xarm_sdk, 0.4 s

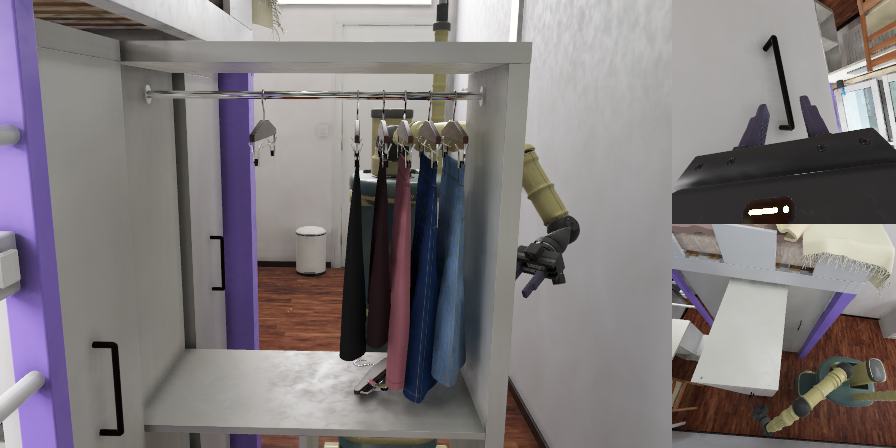R 655 249 968, 58 -64 -50, 74 68 0, 44. Camera 1953 -125 1381, -98 -3 -20, -3 100 1
arm.set_servo_cartesian([655.1, 248.8, 968.1, 179.9, 59.9, 132.4])
arm.set_gripper_position(338)

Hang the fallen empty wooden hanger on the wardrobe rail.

arm.set_servo_cartesian([567.0, 239.3, 950.6, 179.3, 56.9, 135.4])
arm.set_gripper_position(384)
